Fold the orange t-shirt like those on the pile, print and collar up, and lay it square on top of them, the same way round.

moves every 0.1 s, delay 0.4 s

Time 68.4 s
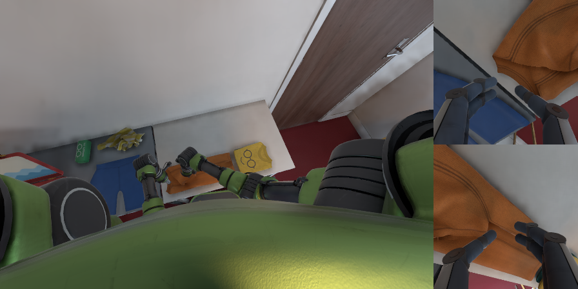C569 R466740307516594529553467578030t500476645i512523647m488523647e536650264 L423740295483598511579520442030t500524645i512477647m488477647e452651226

R475497476497517508500 L503497511499477496500
R475497474496517508500 L504497510499477495500
R475497474496517508500 L504497510499478495500
R475496473495516508500 L505496510499479494500
R475495471496513507500 L505494513497479495500
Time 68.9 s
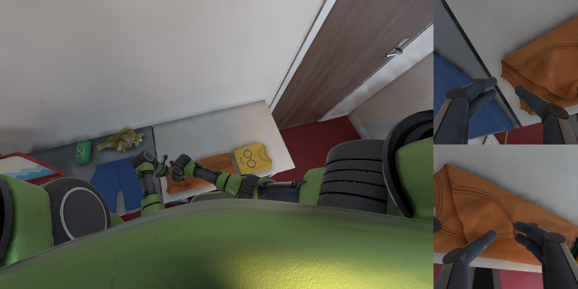C569 R455739298514596524576474560030t500476645i512523647m488523647e534650263 L423739300485599506595516472030t500524645i512477647m488477647e451652230

R477495469499510505500 L505494515494480496500
R480497468502506502500 L505493516490481498500
R482499468505503500500 L505493518488483500500
R481498475506501498500 L507495512486486501500
R486498483503502499500 L505497505490488501500
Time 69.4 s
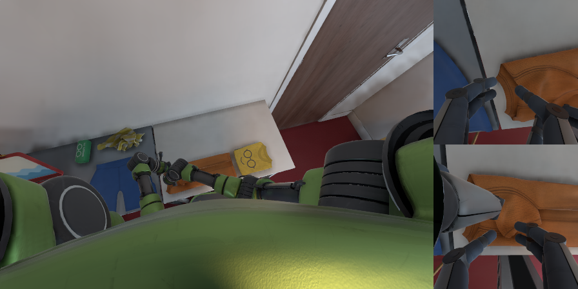C569 R445738290505600509592492539030t500476645i512523647m488523647e534650262 L425739302495600507600505498030t500524645i512477647m488477647e452652230

R490497488500503500500 L503498503494490499500
R495498492
hold
hold
hold
